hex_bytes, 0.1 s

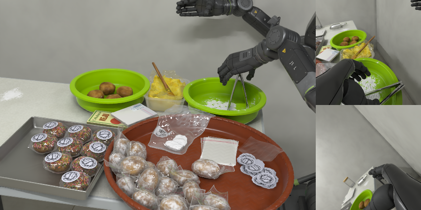R 137 377 1488, -58 6 -81, -81 -7 58, 96, tips 15 -12 123, 21 106 124, 4 106 125, -13 107 122, -28 104 102. L 266 516 1196, 8 87 49, 99 0 -16, 57, tips 15 -11 125, 21 -83 125, 4 -83 126, -12 -84 122, -27 -86 109. Camera 631, 1 46 89, 100 -3 0

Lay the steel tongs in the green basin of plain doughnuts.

8008008008008008000008008008008008008008008008008008008008008008008148168187F580581865D800800800800800800800800800800800800800800800
